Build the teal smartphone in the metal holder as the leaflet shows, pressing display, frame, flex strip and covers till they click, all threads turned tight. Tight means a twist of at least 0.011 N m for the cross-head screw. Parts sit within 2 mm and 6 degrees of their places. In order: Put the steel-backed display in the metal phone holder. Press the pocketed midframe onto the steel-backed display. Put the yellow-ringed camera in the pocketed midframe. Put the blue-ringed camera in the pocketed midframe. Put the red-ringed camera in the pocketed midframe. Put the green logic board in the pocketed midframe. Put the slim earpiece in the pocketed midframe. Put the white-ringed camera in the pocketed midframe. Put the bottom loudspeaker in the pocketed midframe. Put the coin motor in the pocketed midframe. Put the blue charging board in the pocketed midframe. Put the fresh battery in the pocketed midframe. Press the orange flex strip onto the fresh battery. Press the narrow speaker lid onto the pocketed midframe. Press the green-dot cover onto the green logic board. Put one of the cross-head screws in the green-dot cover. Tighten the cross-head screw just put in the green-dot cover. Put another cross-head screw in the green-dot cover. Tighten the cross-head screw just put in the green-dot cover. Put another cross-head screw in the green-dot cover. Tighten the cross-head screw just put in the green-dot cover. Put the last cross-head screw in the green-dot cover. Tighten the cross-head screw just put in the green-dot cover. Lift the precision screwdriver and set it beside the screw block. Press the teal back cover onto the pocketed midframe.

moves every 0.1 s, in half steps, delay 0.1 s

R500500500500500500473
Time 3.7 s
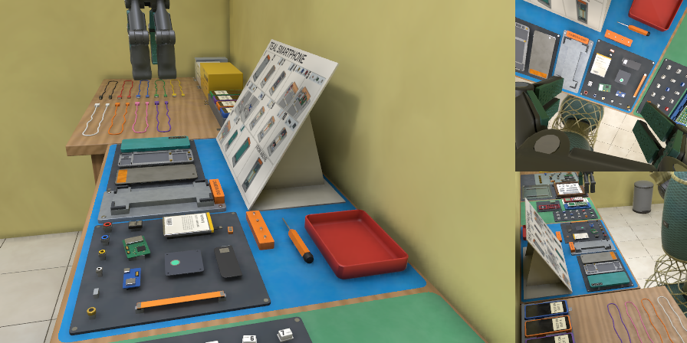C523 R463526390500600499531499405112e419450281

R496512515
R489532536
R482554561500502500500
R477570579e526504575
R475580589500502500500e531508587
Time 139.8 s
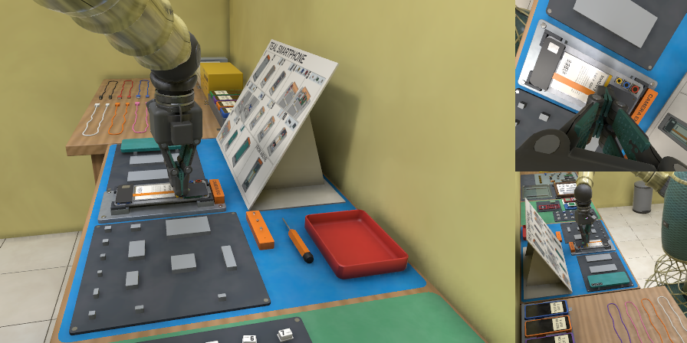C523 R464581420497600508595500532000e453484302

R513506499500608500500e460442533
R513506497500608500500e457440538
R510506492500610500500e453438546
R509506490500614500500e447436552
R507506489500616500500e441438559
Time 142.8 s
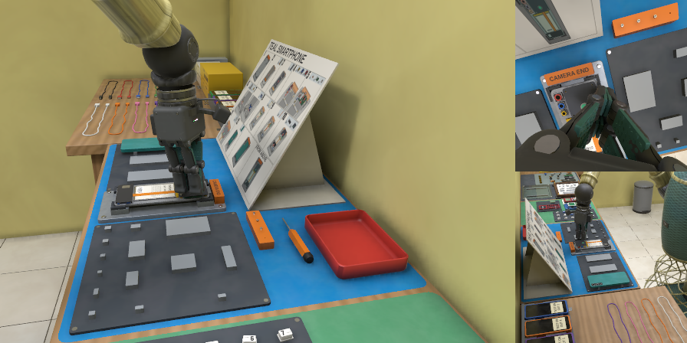C523 R470580415508600497482499402000e424451328

R496500515500384500500e565558434
R492500514500384500500e561560439
R490502514499386502500e559562447
R489502512499390502500e554562452
R487502509502392501500e548564457
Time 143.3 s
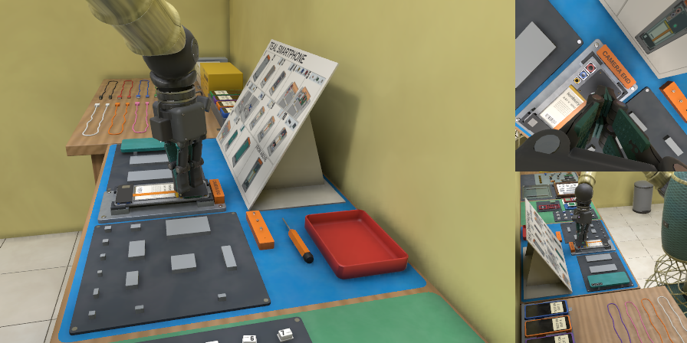C523 R468580419505600506579499438000e441467312

R484502504502392501500e545564462
R483500502500392500500e541560469
R484502500500392500500e538560475
R485502496499392502500e533558477
R486502492499392502500e529554483
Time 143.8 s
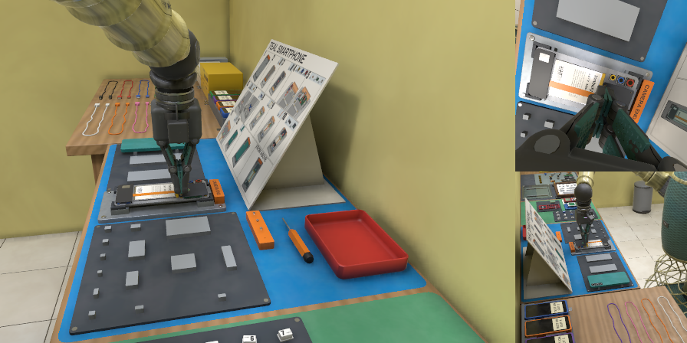C523 R464580420497600507594500535000e453483302

R488500491500394500500e525550484
R488500489502394501500e522546487
R491500487501392502500e521544491
R495502486500396500500e518540494
R498508491500432500500
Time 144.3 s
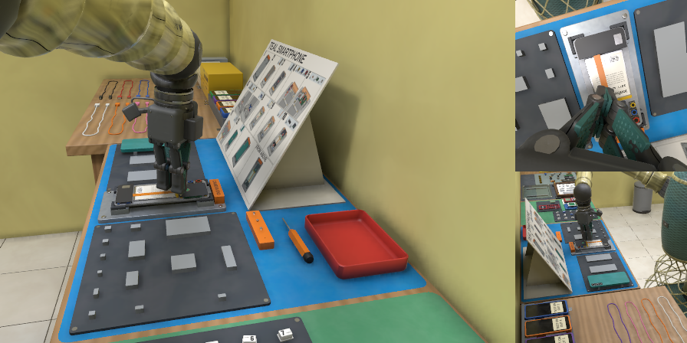C523 R461580416491600501520501598000e460497298

R499512498500480500500
R500510506500538500500
R501510513498584499500e490474508
R504510516498604501500e487468509
R509510515499610502500e482460512
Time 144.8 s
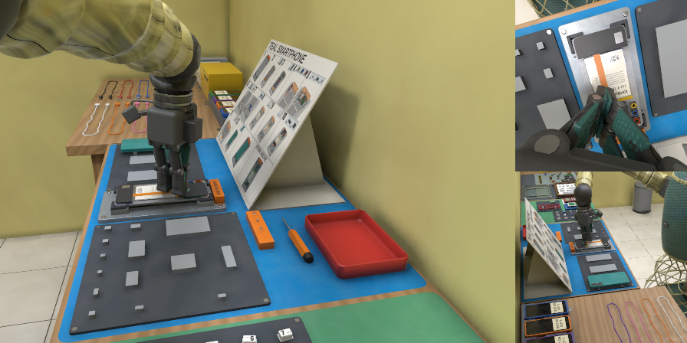C523 R462581417492600502539501592000e460497299

R511510513500612500500e479456511
R512510509500610500500e476454514
R513508507500610500500e472448520
R514508504500610500500e467444523
R514508502500610500500e464442528
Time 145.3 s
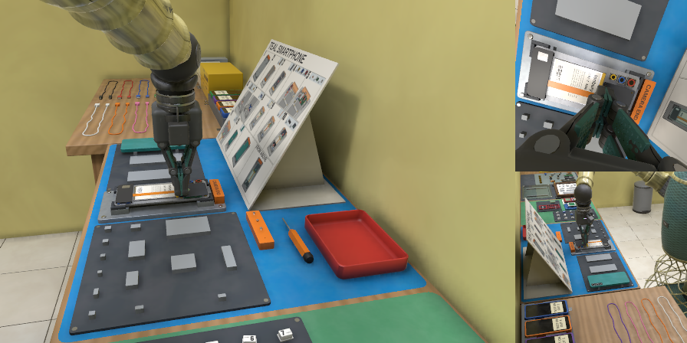C523 R465581420499600507599500515000e454484303

R513508499500610500500e460442533
R514508495500612500500e457440538
R510508492501614498500e452436543
R509508490501616498500e448436550
R507508489501618498500e441436559
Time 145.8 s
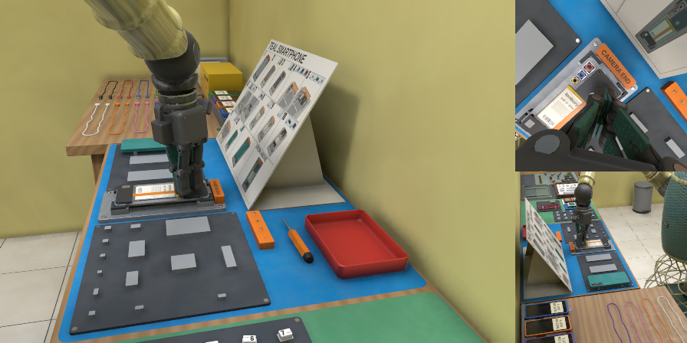C523 R469581418506600505564500423000e443468311

R504508486500620500500e438440564
R500508485500622500500e434444570
R496508484501622498500e431450573
R493506486499622498500e430454577
R489506487498622499500e432462579
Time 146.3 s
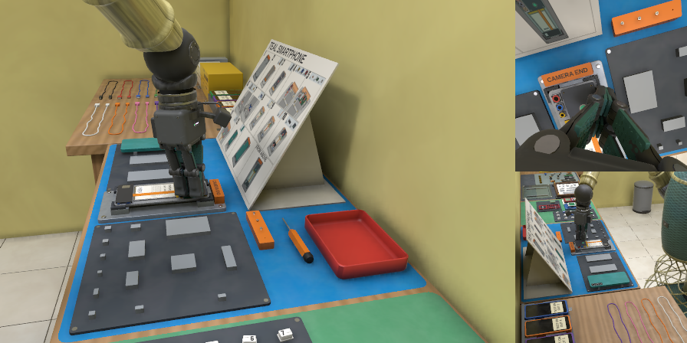C523 R469581414507600497460500409000e426453327

R486506490498622499500e434468580
R484506492499620498500e434474578
R483506495499620498500e436480579
R484506498498618499500e439488575
R488500499500582500500
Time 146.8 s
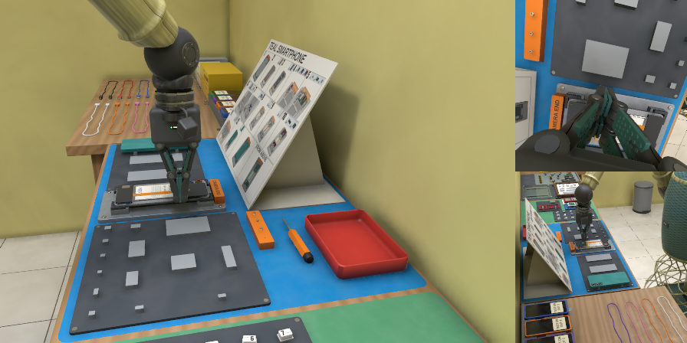C523 R466581412500600491400500496000e409445346

R494494500500534500500
R501492498
R502494499498502499500
hold
hold
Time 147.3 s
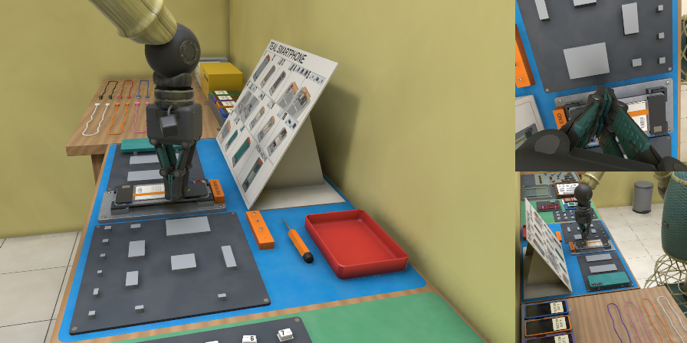C523 R464580411498600491402500521000e403444352

R508498500500452500500
R515498500500402500500e551508439
R518500503500382500500e565516424
R517500505500382500500e565522426
R512500511500382500500e562526429
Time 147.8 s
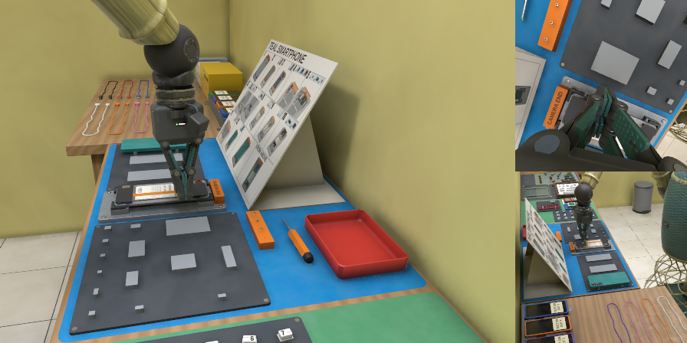C523 R468580412504600491412499453000e412445342

R509500513500382500500e564532430
R509502515500382500500e566540430
R506502516500382500500e568548431
R500500516499382502500e565552434
R496500515499382502500e564556438
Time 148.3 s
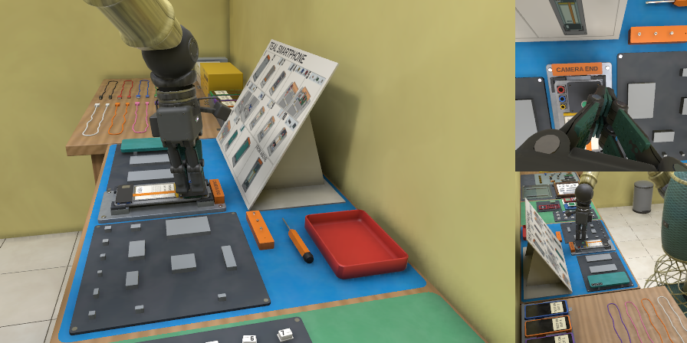C523 R470580416509600499503499400000e429455323

R494502515502384501500e561560441
R490502514502388501500e557562449
R487502511500390500500e551564455
R485500509500392500500e545564460
R484502506500392500500e542562465
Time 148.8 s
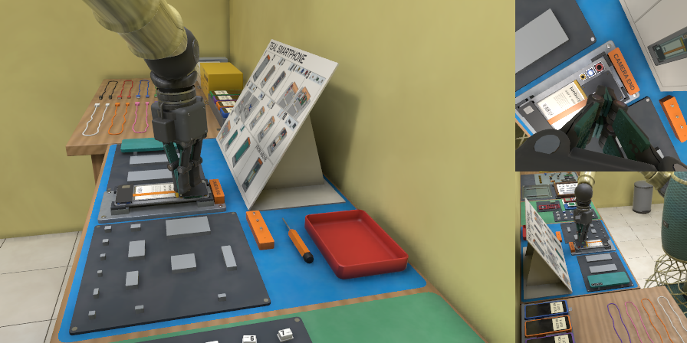C523 R467580419504600507589500455000e445471308

R485500502502392501500e539560471
R484502500499392502500e536558474
R485502496500392500500e532556479
R485502494500392500500e529554483
R486500490500392500500e524550486
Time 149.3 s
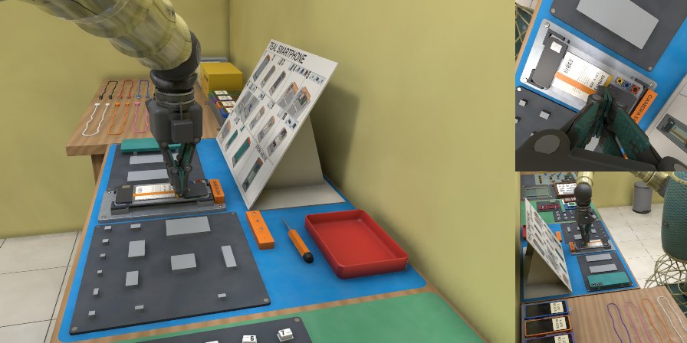C523 R463580419495600507585500553000e455488301

R488500489499394502500e521546489
R493500486501394502500e519544490
R495502486502396501500e517538492
R496508491500432500500e513526499
R499512498500480500500
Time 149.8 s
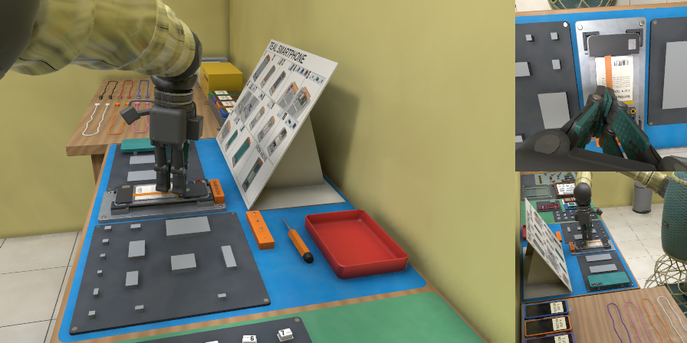C523 R461580416491600500505500600000e461500298

R502510507500536500500
R503510513500584500500e488474505
R506508516498606499500e485468509
R509508515498610501500e482462512
R511508513499610502500e478454513
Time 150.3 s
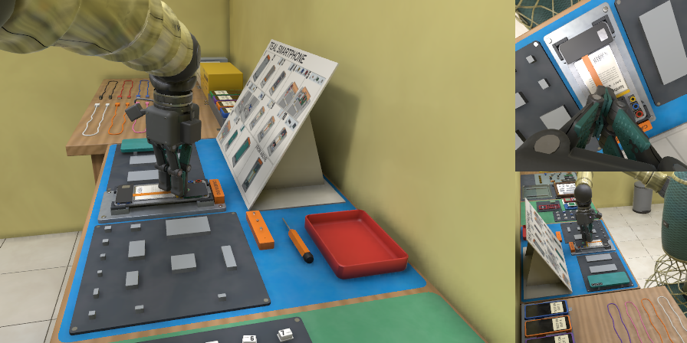C523 R462581418493600504557501582000e460496299

R514508510500610500500e476452514
R514508508500610500500e473448518
R515508504500610500500e470446521
R516508500501610498500e466444526
R515508498501612498500e461440531
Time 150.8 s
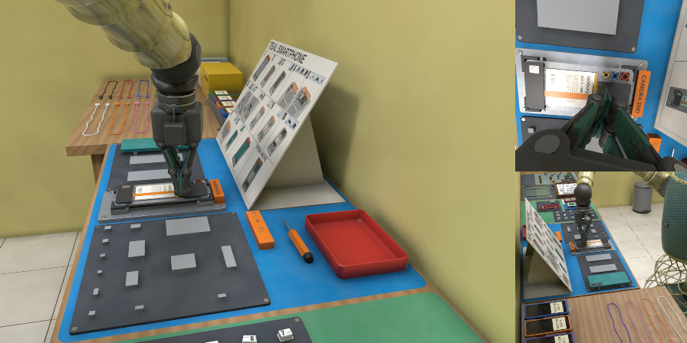C523 R466581420500600508600501495000e453483303

R514508495500612500500e457438537
R512508493500612500500e454438544
R511506490500614500500e450436549
R507506487499618498500e444436556
R504506485499620498500e438438563
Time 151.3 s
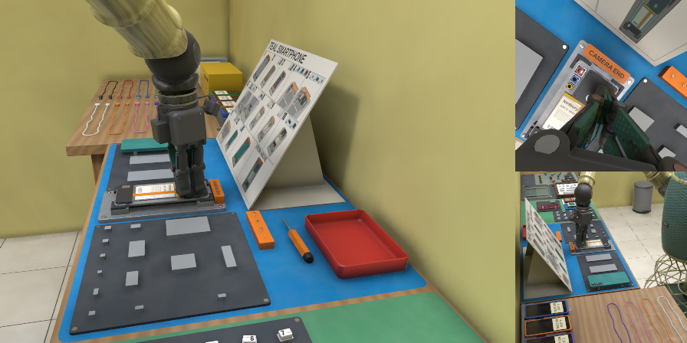C523 R469581417507600504546500411000e441466313

R500506484500620500500e435442568
R496506484500622500500e434446572
R491506485498622499500e433454574
R489506487499622498500e433460576
R487506488499622498500e433466576
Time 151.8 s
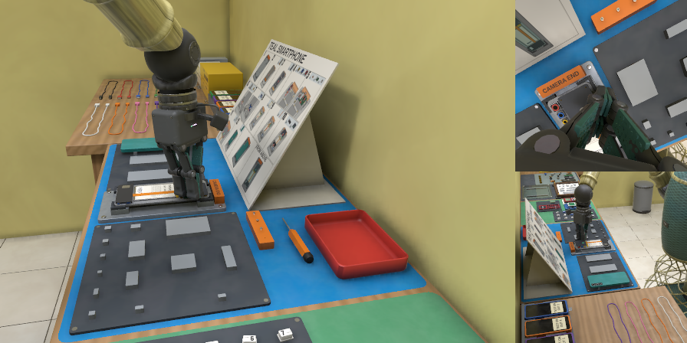C523 R469581413506600495440499420000e425452329

R484506492498622499500e435472576
R483506495498620499500e437478577
R484504498498618499500e440484573
R488500499500582500500
R496492501500534500500
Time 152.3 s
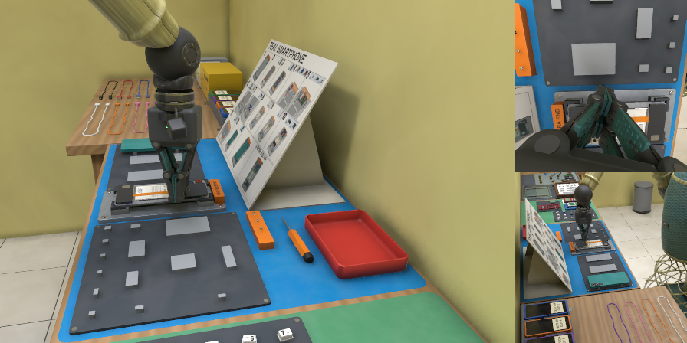C523 R465581412498600491401499514000e408445347

R501490498
hold
hold
hold
R508500500500452500500
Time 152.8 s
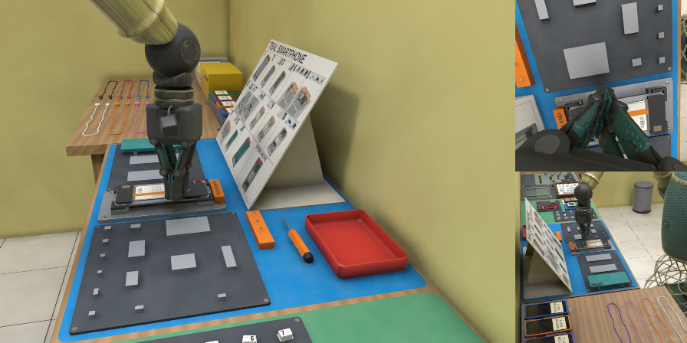C523 R465580411497600491402499521000e405444349

R515500500500402500500e549512447
R518500501500384500500e561518431
R517500505500382500500e564524430
R512500511500380500500e563530432
R511502513500382500500e563536432
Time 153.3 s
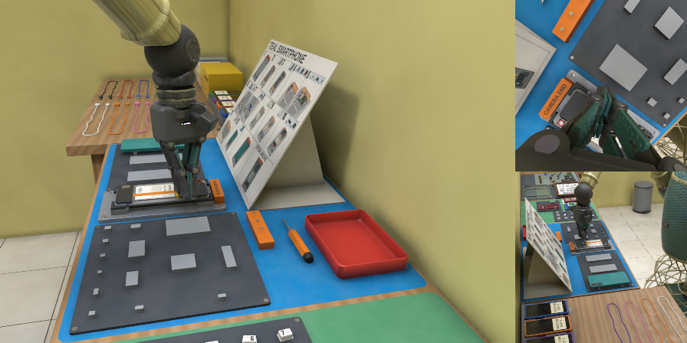C523 R468580412505600493424499435000e417448336

R509502515501382498500e565542432
R504500516500382500500e565548434
R500500516500382500500e564554436
R497502518502382501500e561558439
R492502514500384500500e558560445
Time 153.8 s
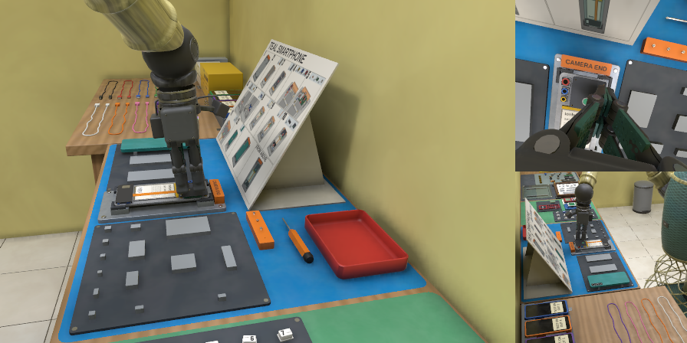C523 R470580417508600501526499403000e434460318

R488502513500388500500e554564452
R487502511500390500500e550564457
R487502509499392502500e545562462
R484500504499392502500e542560467
R483500502502392501500e537560470
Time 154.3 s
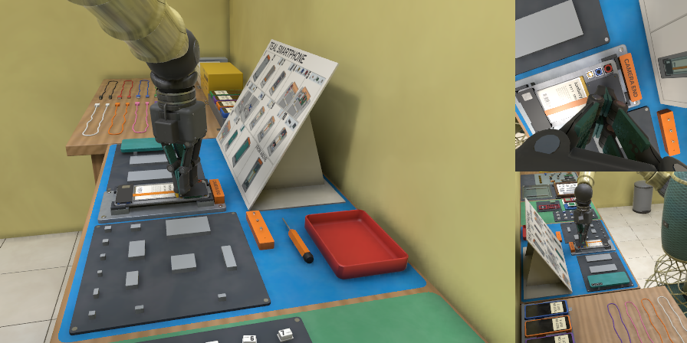C523 R467580420502600507597500474000e449476306

R484500500502392501500e534558474
R485502496500392500500e532558481
R487502495500392500500e527552484
R486502490499392502500e524548488
R488500489499392502500e521546491
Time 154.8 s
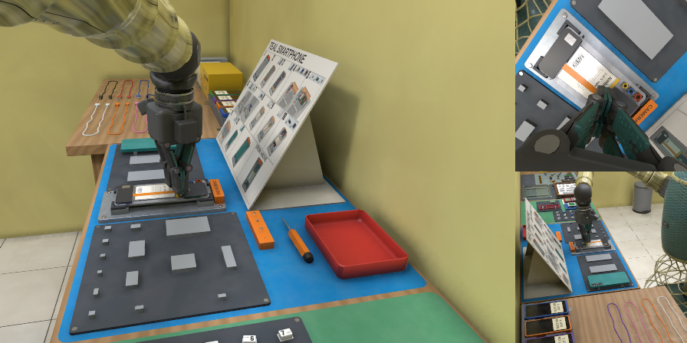C523 R463580419494600506572501569000e457492300

R493500488500394500500e518542492
R495502486500398500500e516538494
R496508491500432500500
R499514498500480500500
R500510506500536500500
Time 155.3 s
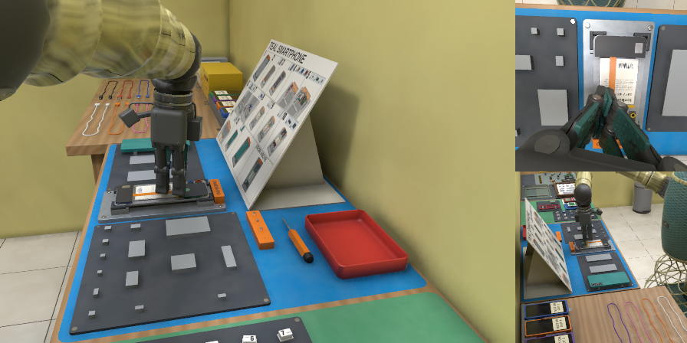C523 R461581416491600499501501600000e462502298

R503510513499580502500e491478504
R507510514499600502500e488472505
R509510513500604500500e485466509
R512510511500606500500e482460512
R512510509500608500500e478456513
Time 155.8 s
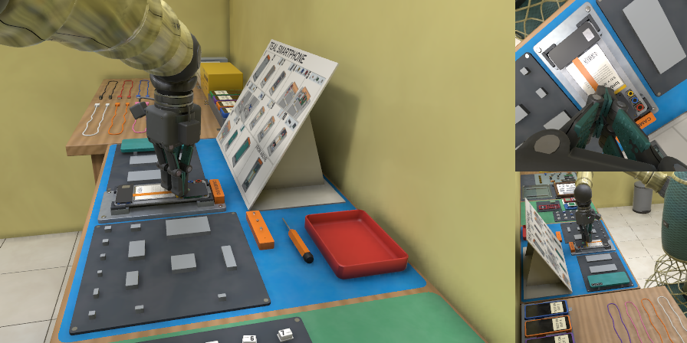C523 R463581419494600505570500572000e459495299

R514508508500610500500e475452518
R515508504500610500500e472448522
R516508502500610500500e469444525
R515508498500612500500e466442528
R514508495500612500500e460440535
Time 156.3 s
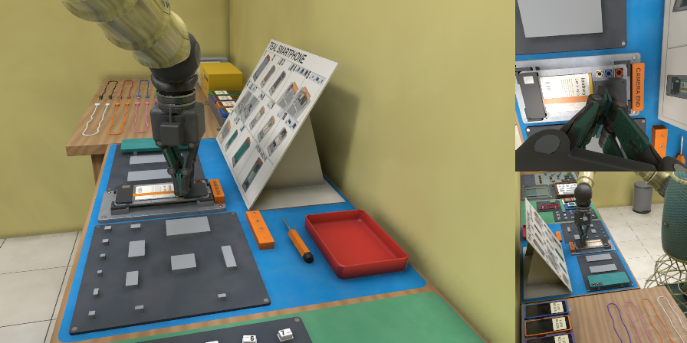C523 R467581420501600508598500479000e452481304

R512508493500610500500e457440538
R511508490501610498500e454440544
R507508487501612498500e450438551
R505508487500614500500e444440556
R502508486498616499500e440444563
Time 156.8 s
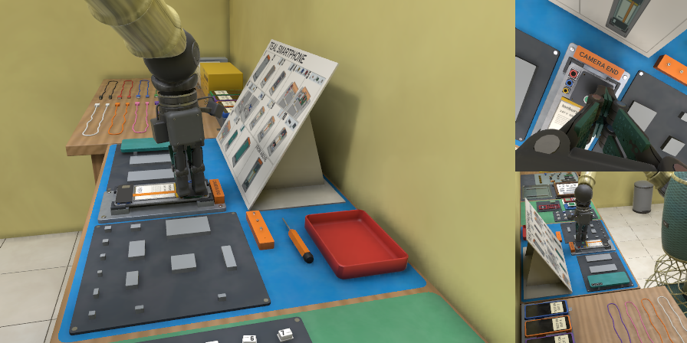C523 R470581417507600503532500405000e440465313

R498506485499618498500e437446566
R493506486499622498500e436448570
R491506487498622499500e435454574
R488506489500622500500e435462574
R486506490501622498500e435468574
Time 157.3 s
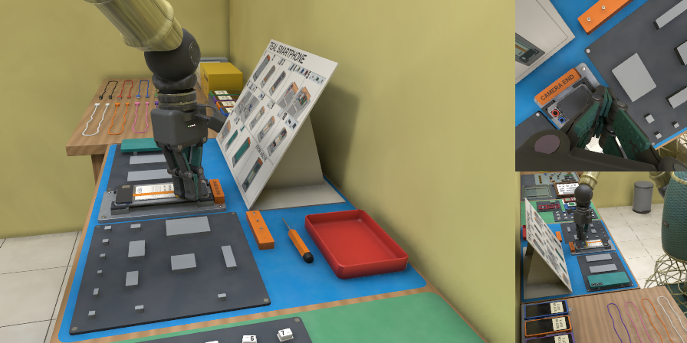C523 R469581413505600493430499428000e424452330

R483506494499622498500e437474577
R482506497498622499500e439480577
R485502500498598499500e449486561
R491496502498552499500
R498492499
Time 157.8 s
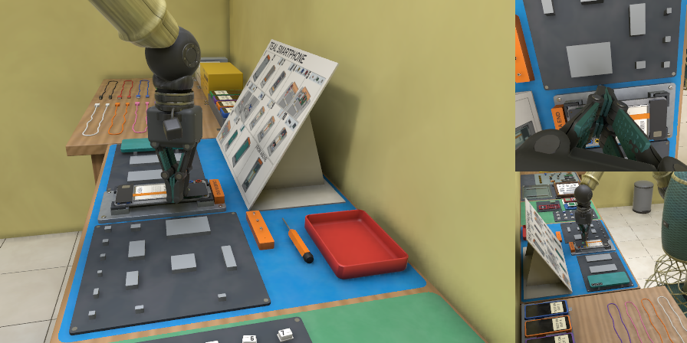C523 R465581411498600491402500519000e408445347

hold
hold
hold
R508498502500450500500
R514498502500402500500e550514443
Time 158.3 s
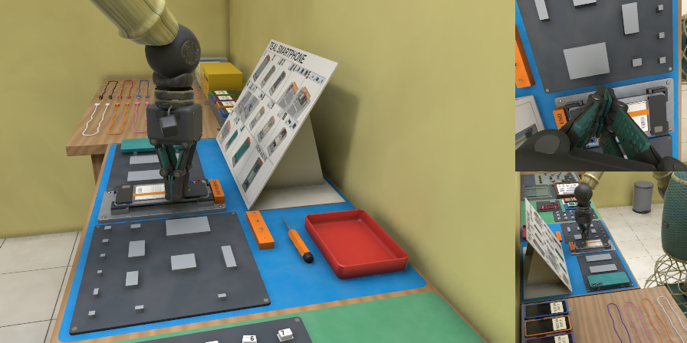C523 R465580411498600490401500517000e407444348

R518500503500384500500e562522429
R517500505500382500500e564526430
R512500509500382500500e563532432
R511500513500382500500e563538434
R509502515500382500500e562544436
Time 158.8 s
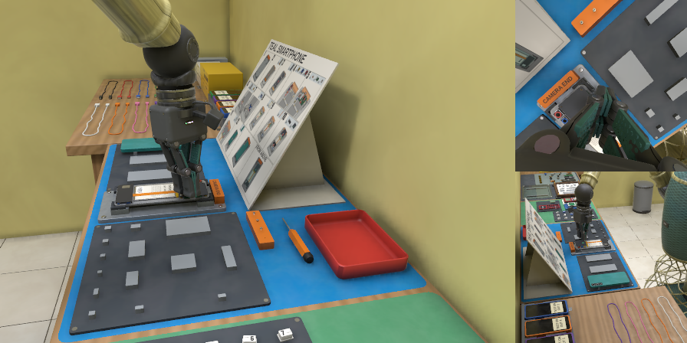C523 R469580413507600494440499420000e422450331

R504502516500382500500e562550436
R500502516500384500500e561554439
R496500515499388502500e558556445
R494500515499390502500e554558450
R490502514502392501500e549560455
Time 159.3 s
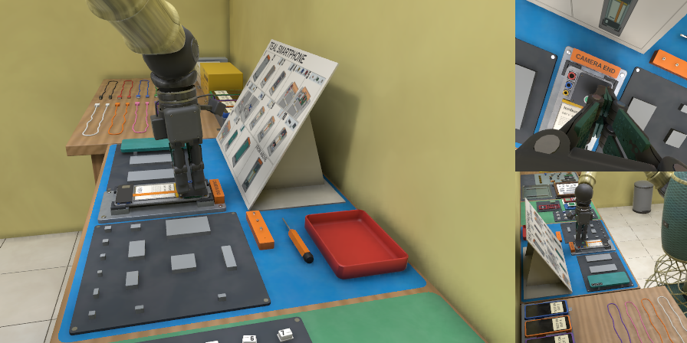C523 R469580417507600503544499410000e439464314

R489502512502392501500e546560458
R485502509500392500500e544560464
R484502506500392500500e541560469
R485502502500392500500e536560472
R484500498500392500500e533558476
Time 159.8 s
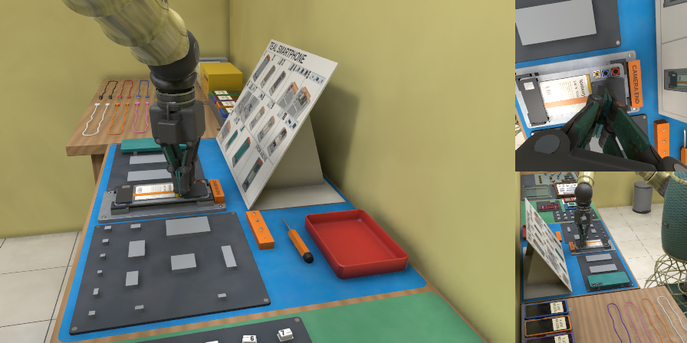C523 R466580420501600508600500491000e451480304

R485500496499392502500e530556481
R485502494499394502500e527552484
R487502493502396501500e524550488
R488500491502396501500e520542489
R491500487500394500500e518542494
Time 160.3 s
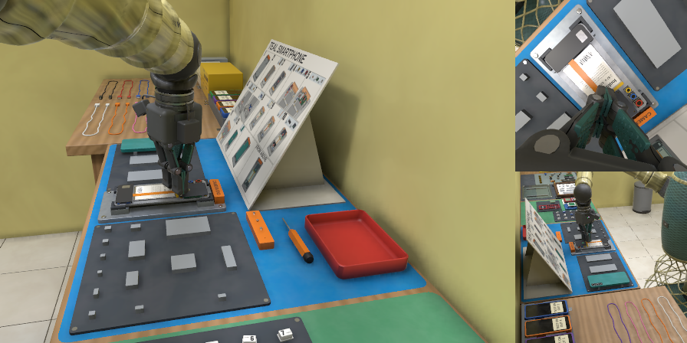C523 R462580418493600505561500579000e459495299

R493502486500394500500e517540496
R497506489500420500500e513530497
R499512496500464500500
R499512504499520502500
R501510511499570502500e492482506
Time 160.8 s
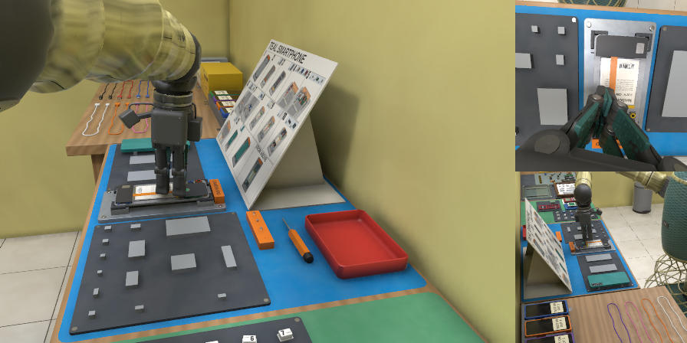C523 R461581416491600500502500600000e463503297

R505510514500596500500e488472507
R507510514498604499500e485466509
R509510513499606502500e482462512
R512508511499606502500e480458511
R512508509500606500500e480458513
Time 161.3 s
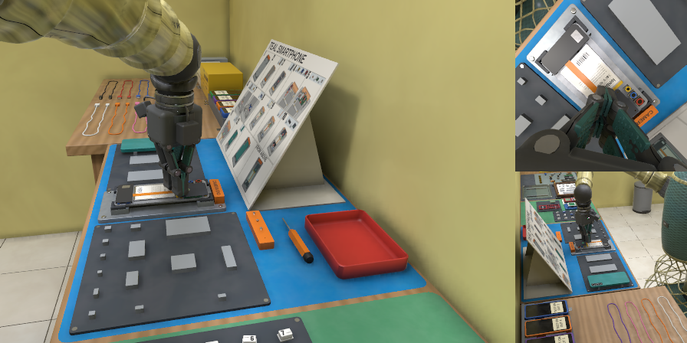C523 R463581419494600506579501561000e459494299

R513508505500608500500e475452516
R515508504500608500500e470446521
R515508500500610500500e466442526
R515508498501610498500e463442530
R514508495501610498500e462440536
